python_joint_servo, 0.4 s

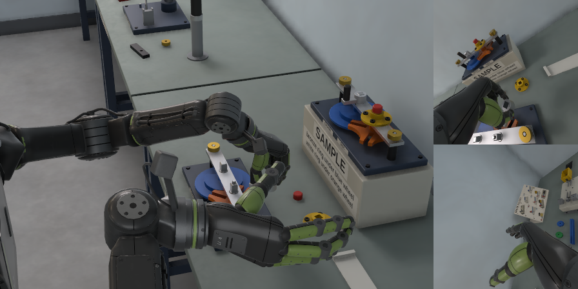R joints 102 61 -69 137 -147 93 -5, 489 -224 482, 90 44 4, 43 -88 -21, 96, tips 15 -12 123, 21 106 124, 4 106 125, -13 107 122, -28 104 102. L joints 60 37 -45 87 35 -86 45, 617 275 132, 0 1 -100, -97 -26 0, 11, tips 16 -30 124, 16 -66 125, 6 -45 63, -10 -43 56, -22 -42 51. Torso joints 411. Base. Camera 195 -889 1027, 21 81 -54, 96 -26 -1
right.servo_j([1.787, 1.061, -1.205, 2.388, -2.563, 1.625, -0.089])
right.gripper.move(0.096)
right.move_thumb(0.015, -0.012, 0.123)
right.move_index(0.021, 0.106, 0.124)
right.move_middle(0.004, 0.106, 0.125)
right.move_ring(-0.013, 0.107, 0.122)
right.move_little(-0.028, 0.104, 0.102)
left.servo_j([1.039, 0.654, -0.785, 1.513, 0.612, -1.505, 0.783])
left.gripper.move(0.011)
left.move_thumb(0.016, -0.030, 0.124)
left.move_index(0.016, -0.066, 0.125)
left.move_middle(0.006, -0.045, 0.063)
left.move_ring(-0.010, -0.043, 0.056)
left.move_little(-0.022, -0.042, 0.051)
torso.move(0.411)
base.move(0.000, 0.000, 0.000)

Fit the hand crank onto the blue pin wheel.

left.servo_j([1.013, 0.757, -0.721, 1.570, 0.580, -1.615, 0.916])
left.gripper.move(0.000)
left.move_thumb(0.018, -0.049, 0.118)
left.move_index(0.019, -0.046, 0.118)
left.move_ring(-0.011, -0.043, 0.056)
